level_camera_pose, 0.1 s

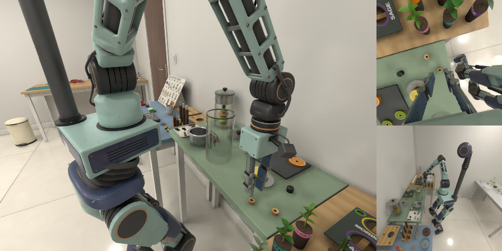R 180 355 369, 1 100 1, -90 1 -44, 30. Base. Camera 1205, -1 40 92, 100 3 0
R545589342501600501410501456030 B500500500

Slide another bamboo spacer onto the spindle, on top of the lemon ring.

R545592342501600500410501456030
